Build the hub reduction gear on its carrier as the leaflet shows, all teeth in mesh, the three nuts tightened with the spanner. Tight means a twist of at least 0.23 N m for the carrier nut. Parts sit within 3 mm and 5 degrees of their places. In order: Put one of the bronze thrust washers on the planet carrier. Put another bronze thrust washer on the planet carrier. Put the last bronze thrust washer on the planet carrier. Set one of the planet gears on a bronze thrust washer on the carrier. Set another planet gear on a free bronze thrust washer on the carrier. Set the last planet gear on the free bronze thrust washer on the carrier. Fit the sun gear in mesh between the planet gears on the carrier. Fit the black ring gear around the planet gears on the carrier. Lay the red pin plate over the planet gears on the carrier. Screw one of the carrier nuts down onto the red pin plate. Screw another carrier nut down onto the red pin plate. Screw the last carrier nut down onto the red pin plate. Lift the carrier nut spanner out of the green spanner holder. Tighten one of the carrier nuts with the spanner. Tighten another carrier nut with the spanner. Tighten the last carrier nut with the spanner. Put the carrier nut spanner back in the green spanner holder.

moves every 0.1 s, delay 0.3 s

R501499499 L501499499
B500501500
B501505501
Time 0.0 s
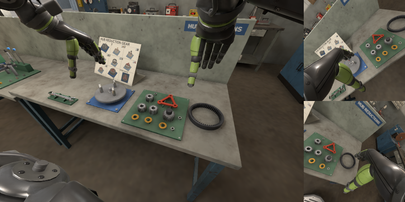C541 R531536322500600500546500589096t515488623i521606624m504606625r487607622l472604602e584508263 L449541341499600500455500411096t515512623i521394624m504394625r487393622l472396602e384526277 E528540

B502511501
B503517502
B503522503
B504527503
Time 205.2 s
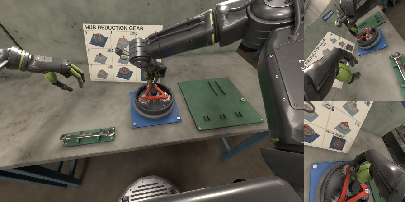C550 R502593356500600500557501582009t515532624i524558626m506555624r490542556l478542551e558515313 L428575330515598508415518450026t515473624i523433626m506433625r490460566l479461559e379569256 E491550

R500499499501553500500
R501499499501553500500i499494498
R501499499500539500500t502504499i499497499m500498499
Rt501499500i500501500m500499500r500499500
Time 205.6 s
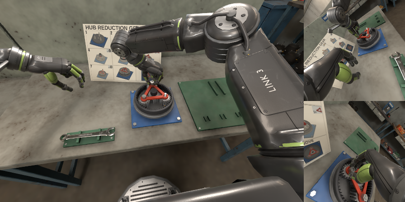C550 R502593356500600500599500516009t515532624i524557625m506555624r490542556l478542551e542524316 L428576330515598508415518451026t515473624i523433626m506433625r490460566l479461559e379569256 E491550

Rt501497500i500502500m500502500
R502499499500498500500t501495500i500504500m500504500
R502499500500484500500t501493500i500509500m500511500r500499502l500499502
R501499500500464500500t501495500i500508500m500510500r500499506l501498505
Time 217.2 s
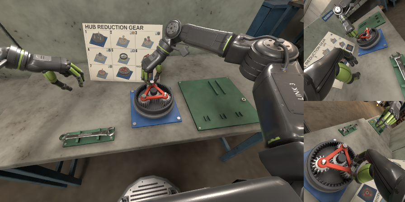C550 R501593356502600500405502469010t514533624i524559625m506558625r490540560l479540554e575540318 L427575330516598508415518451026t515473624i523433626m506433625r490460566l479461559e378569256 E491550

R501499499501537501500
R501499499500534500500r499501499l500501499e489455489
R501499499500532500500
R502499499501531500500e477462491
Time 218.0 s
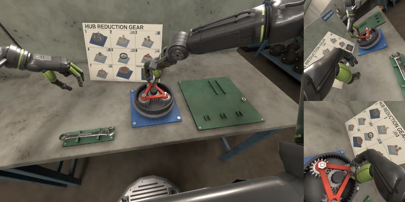C550 R501592356500600500431500572010t515533624i524560625m506558625r490541557l478541552e581512307 L427574330516598508415518451026t515473624i523433626m506433625r490460566l479461559e379569257 E491550

R501499499500548500500
R501499499500551499500
R501499499500551499500t501510497r500501499
R501499499501551500500e461516511
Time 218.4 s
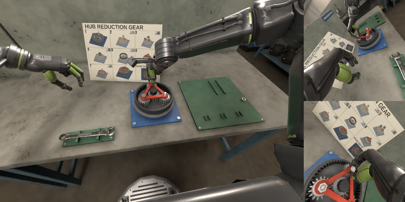C550 R501592356500600500483500599010t516533624i524559625m506557625r490542556l478541551e574512309 L427574330515598508415517451026t515473624i523433626m506433625r490460566l479461559e378569256 E491550

R501499499501551500500e465526513
R501499500500551500500
R501500500499552500500
R501500499500551500500
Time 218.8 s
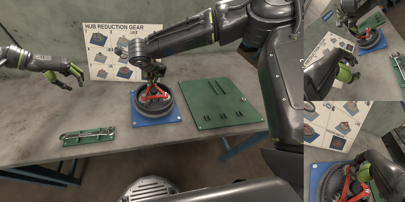C550 R502592356501600501556499583010t515533624i523559625m506557625r490543556l478541551e557514313 L428574330515598508415518450026t515473624i523433626m506433625r490460566l479461559e379569257 E491550

R502499499500551500500
R502499499500545501500t501507498i500497499m500498499
R502499499500524501500t500502500i500499500m500499500
Rt500498500i500502500m500502500e497509502
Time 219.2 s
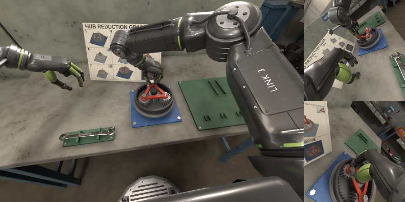C550 R502592356501600500598499520010t515532624i523559625m506556625r490543556l478541551e543524316 L428574330515598508415518451026t515473624i523433626m506433625r490460566l479461559e379569257 E491550

R502499500500499500500t500497500i500504500m500504500
R502500500500492500500t500494500i500507500m500509500r500500501l500500501
R501500500500473500500t501495499m500509500r500498504
R501499499500456501500t501497500r500499503l500498505
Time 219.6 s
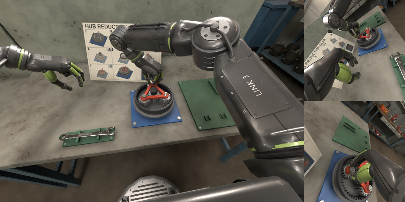C550 R502592356501600500599499490013t514530624i524560625m506558625r490543556l478541551e537530316 L428574330515598508415517450026t515473624i523433626m506433625r490460566l479461559e379569256 E491550

R501498499500450501500t501500500i500502500m500504501r500498506l500499503e531479499
R502499499500450500500r500499505l501497504
R501499499500450500500r500500504l501498503
R501499499499450500500r500500502l501499503
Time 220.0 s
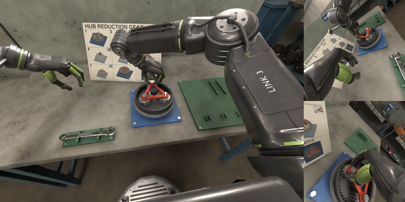C550 R502592356501600500596499527026t515525624i524566625m506566625r490541559l478541553e544527316 L428574330516598508415518450026t515473624i523433626m506433625r490460566l479461559e379569256 E491550

R501499499499449500500t499500500m500499500r500500502
R501500499500449501500
R501500499500450501500r500500502l500500501e546506492
R502500499500451501500
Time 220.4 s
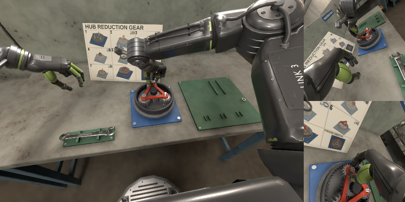C550 R502592356501600499543500591026t516526624i524567625m506568625r490541564l479538558e560521316 L428575330516598508415518450026t515473624i523433626m506433625r490460566l479461559e379569256 E491550

R501498500500453501500
R501498500499455501500l500501501e528511493
R502499501499459501500
R502499501500463501500
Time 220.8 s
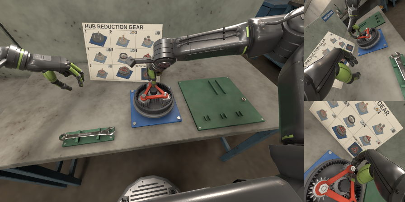C550 R501592356501600500469500595025t516526624i524567625m506567625r490540566l479538559e579523313 L427574330516598508415518451026t515473624i523433626m506433625r490460566l479461559e378569257 E491550

R501499500500465501500
R501499500500465501500e502517503
R501499500500466501500
R500499499500465500500
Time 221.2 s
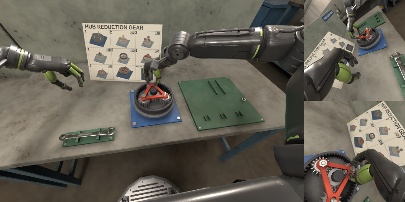C550 R501592356501600500421501561025t515526624i524567625m506567625r490541566l479539560e588529311 L427575330515598508415518450026t515473624i523433626m506433625r490460566l479461559e378569256 E491550

R501500499500460500500
R501500499500456500500e474519513
R500499499500452500500
R500499499500449500500
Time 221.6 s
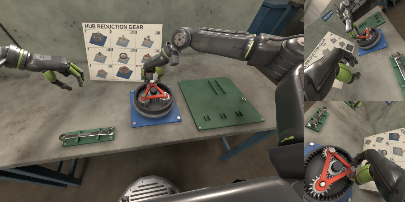C550 R501592356501600500402501520025t515526624i524567625m506567625r490541566l479539560e588537313 L427574330515598508415517450026t515473624i523433626m506433625r490460566l479461559e378569257 E491550

R501500499500448500500e441506514
R501499499500450500500
R501499499500458500500
R501499498500468499500
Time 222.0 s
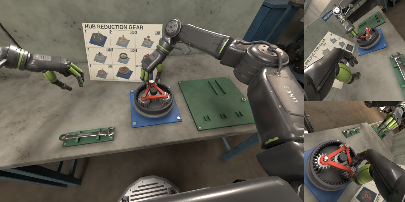C550 R501592356500600500417500444025t515526624i524567625m506567626r490541566l479539560e573545318 L427574330515598508415517450026t515473624i523433626m506433625r490460566l479461559e378569256 E491550

R502499499501474499500
R502500499501476499500m500498499e461493495
R501499499501483499500t500504500i500496500m500495499
Rm500496500
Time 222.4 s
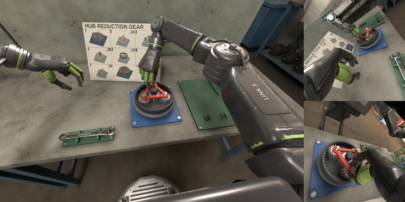C550 R501592356499600499457499410025t515526624i524567625m506567626r490541566l479539560e551545320 L428574330515598508415518450026t515473624i523433626m506433625r490460566l479461559e379569256 E491550

R502500498500500499500t500504500i500496500m500496500
R502500498500502500500t500504500i500496500m500496500
R502499499501502500500i500496500m500496500
Rt500504500i500496500m500501500
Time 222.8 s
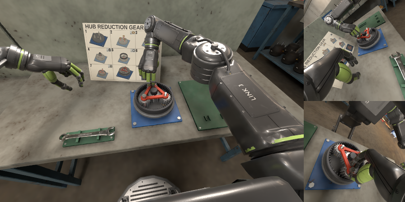C550 R502592356500600499480500402018t515530624i524564625m506563625r490541566l479539560e540543319 L428575330516598508415518451026t515473624i523433626m506433625r490460566l479461559e379569256 E491550

Rt500499500i500496500m500501500
Ri500498500
Rt500504499m500496499r500500499l500500499
R501499498500513500500t501509498i499497499m500495499r500500497l500500497
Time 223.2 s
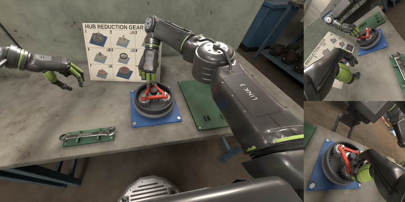C550 R501592356501600500479500402013t515532624i524560625m506562625r490541566l479539560e541543319 L428575330515598508415518451026t515473624i523433626m506433625r490460566l479461559e379569256 E491550

R501499499500533500500t501511497i499496498m500494498l501500497e545496503
R502499499500545501500t501511497i499495498r500500497
R502499499500549501500m499495498r500500497l501501498e563493496
R501499499500550501500t502512496i499494498m499493497l501500498
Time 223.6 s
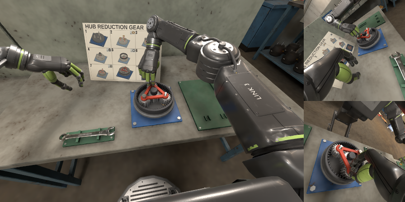C550 R502592356501600500465500406012t515533624i524559626m507560625r490541564l478539558e545543320 L428575330516598508415518450026t515473624i523433626m506433625r490460566l479461559e379569256 E491550

R501499499500550500500t502513496i498494498r500500497l500500498
R501499499501550500500t502514496m500492497r500500497l500500498e545484485
R501499499501550501500i498493498l500500498
R501499499501546501500r500501497l500501498e524472485
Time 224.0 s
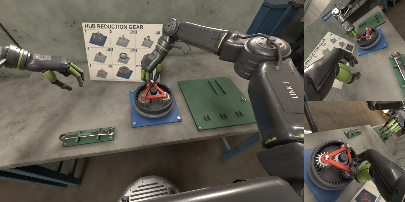C550 R501592356501600500411501454010t515534624i524558625m506560625r490540561l479540555e570540319 L427574330516598508415518451026t515473624i523433626m506433625r490460566l479461559e378569256 E491550

R501499500501540501500
R501499500501537500500
R501499500501533500500t502514495r499501499l500501498e487457489
R501499500500530500500
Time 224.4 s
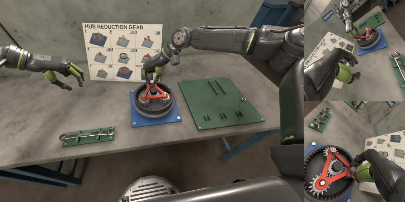C550 R501592356500600500403501523010t515535624i524558625m506560625r491541558l479540553e586531313 L427574330515598508415518451026t515473624i523433626m506433625r490460566l479461559e378569256 E491550

R502499500500529500500e476464491
R502499500500530500500t501514495r500501499e482480496
R502499500500533500500e490499503
R502499500500536500500e494512509
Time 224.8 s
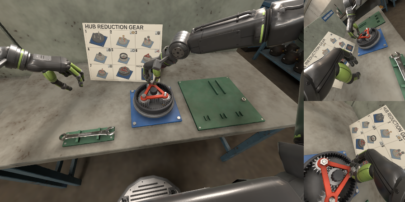C550 R501592356500600500421500561009t515535624i524558625m506560625r490542557l478541551e582514308 L427574330515598508415518451026t515473624i523433626m506433625r490460566l479461559e378569257 E491550

R502499500501539500500e485511511
R502499500500544500500
R502499499500549500500
R502499499500550499500
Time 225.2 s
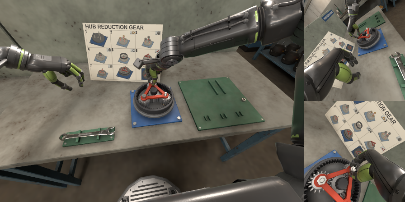C550 R501592356500600500465500594009t515535624i524559625m506560625r490543556l478542551e577511308 L428575330516598508415518450026t515473624i523433626m506433625r490460566l479461559e379569257 E491550

R502499499500539499500
R502498499500519499500t501513496i499494498m500494497
Rt503514496m500493497
hold
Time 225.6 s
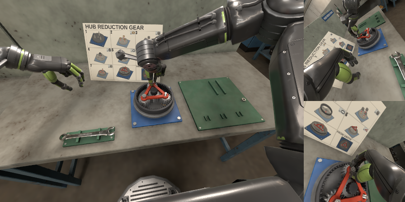C550 R501592356500600500533500594009t514534624i524558625m506560625r490543556l478542551e563512311 L428575330516598508415518450026t515473624i523433626m506433625r490460566l479461559e379569256 E491550

Rt504515495
R503498499500511500500t504516494i497493497e497511505
R504498499499530501500e488526512
R504498499499533501500i497492497e484523510
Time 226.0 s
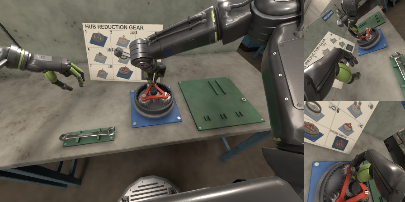C550 R501592356501600500542499591009t514534624i525558625m506559625r490543556l478542551e558512312 L428575330515598508415517451026t515473624i523433626m506433625r490460566l479461559e379569256 E491550

R502498500499518501500i498491497m500496498
hold
R502498499500500500500
hold
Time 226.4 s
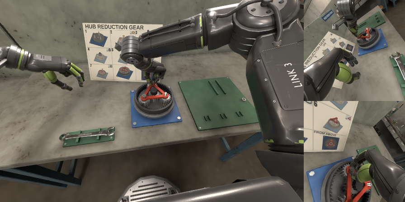C550 R502592356500600500570500571009t514534624i523559625m506556624r490543556l478542551e554519315 L428575330515598508415518450026t515473624i523433626m506433625r490460566l479461559e379569256 E491550

R502498500500506500500t505518494m499497499
R501498501500518500500t505519494
R501498501500519500500
R501498500500511500500
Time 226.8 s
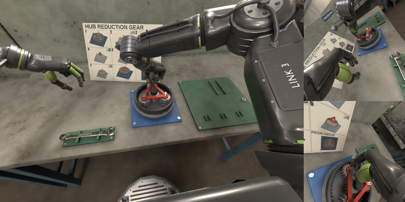C550 R502592356500600500572500569009t514534624i523559625m507556624r490543556l478542551e553520315 L428575330515598508415518451026t515473624i523433626m506433625r490460566l479461559e379569256 E491550

hold
hold
hold
R502497501t504510497i499496498m500498499
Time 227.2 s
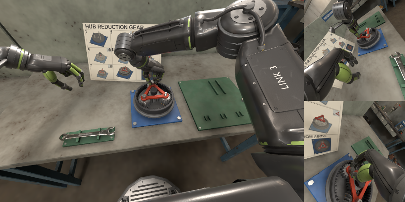C550 R502592356501600500585500553008t512534624i523558625m506557624r490543556l478542551e548522316 L428575330516598508415518450026t515473624i523433626m506433625r490460566l479461559e379569257 E491550

Rt500499500i500499500m500499500
R502496500t500498500i500502500m500502500
R502494500t500497500i500505500m500505500
R502486499500498501500t502494499i500509500m500509500r500499502l500499501
R506478499500496501500t502500500i500502501m500503501r500498503
R518479498500489500500t502495500i500505500m500506501r500498506l500498505
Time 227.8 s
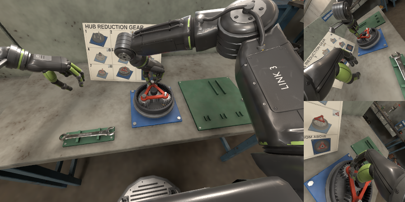C550 R502592356501600500585500553012t511531624i523559625m506557624r490543556l478542551e548522316 L428575330515598508415518451026t515473624i523433626m506433625r490460566l479461559e379569257 E491550

R532485498500481500500t502497500i500503500e542483492
R542494497500475500500m500505500
R546500496500472500500t501499500r500500502l501500502
R547504496499472500500i500501500r500500502
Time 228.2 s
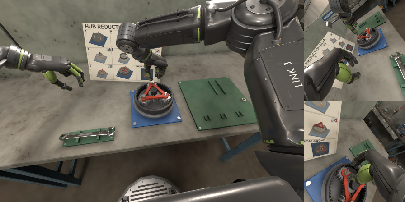C550 R504585356500600500582500557021t513528624i523565626m506564625r490541558l478541552e554517314 L428575330516598508415518450026t515473624i523433626m506433625r490460566l479461559e379569256 E491550

R547505496499471500500r500500502l501500502
R547505496500471500500r500500502l500500502e566513471
R547505496500471501500r500500502e563517465
R547505496500471501500l500500502e559522460
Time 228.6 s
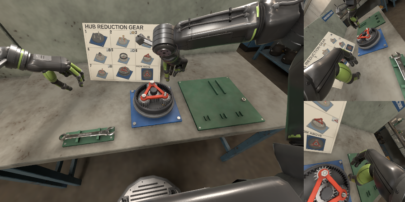C550 R524584355500600499551500586029t515525624i524568625m506569625r490540563l479539556e581515309 L428574330516598508415518451026t515473624i523433626m506433625r490460566l479461559e378569257 E491550

R548505496500471500500r500500501e554529457
R547505496500471500500e546536457
R547505497500471500500e537535458
R546505497500472500500
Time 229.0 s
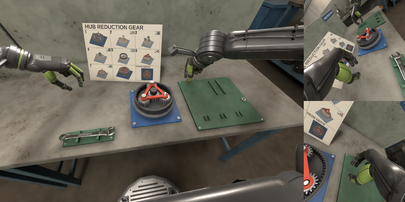C550 R544587354500600499509501600029t515525624i523569625m506569625r490540565l479539559e609522294 L427575330516598508415518451026t515473624i523433626m506433625r490460566l479461559e378569256 E491550

R545505496500472499500
R544505496500472499500
R544504496500472500500
R545504496500471500500
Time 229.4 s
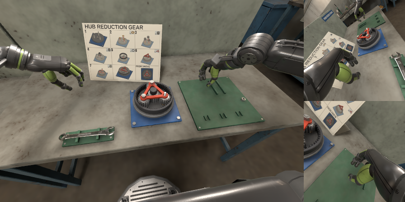C550 R564589353500600499467501594029t515525624i523569625m506569625r490540566l479539560e625536276 L427574330515598508415517451026t515473624i523433626m506433625r490460566l479461559e378569257 E491550

R546505496500470500500
R545505496500470500500
R545504497500470500500
R545505497500470499500
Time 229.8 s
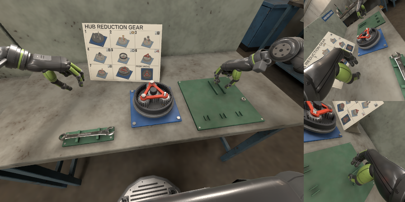C550 R583591352500600499431501573029t515525624i523569625m506569625r490540566l479539560e630543268 L427574330515598508415517450026t515473624i523433626m506433625r490460566l479461559e378569257 E491550

R544507496500471499500e488491526
R538512496500475500500
R530516498501480500500
R519522498500487499500
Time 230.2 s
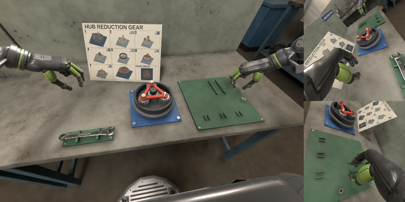C550 R604594351501600499407501536029t515525624i523569625m506569625r490540566l479539560e628543272 L427574330515598508415517450026t515473624i523433626m506433625r490460566l479461559e378569257 E491550

R508523498500494499500
R502516498500498499500
R500506499
hold
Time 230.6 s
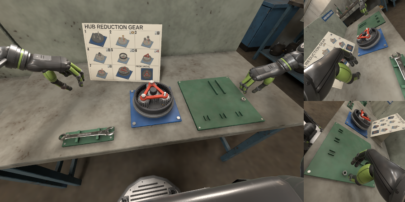C550 R617602350500600499400500507029t515525624i524569625m506569625r490540566l479539560e622543283 L427574330515598508415517450026t515473624i523433626m506433625r490460566l479461559e378569257 E491550

R499498499
hold
hold
R499498499
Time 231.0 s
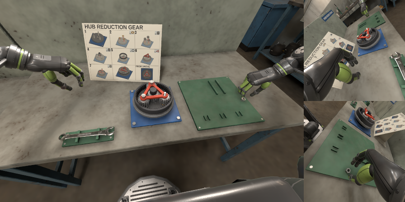C550 R618607350501600499400501505029t515525624i523569625m506569625r490540566l479539560e622544284 L427574330515598508415517450026t515473624i523433626m506433625r490460566l479461559e378569257 E491550

R498497499
hold
hold
R499499499
hold
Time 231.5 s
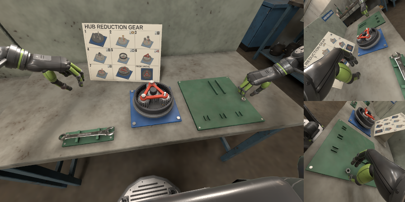C550 R618606350501600499400501505029t515525624i523569625m506569625r490540566l479539560e622544284 L427574330515598508415517450026t515473624i523433626m506433625r490460566l479461559e378569257 E491550

R499502499500499500500
R499511498500498500500
R500519498500498500500
R500519498
R500513499
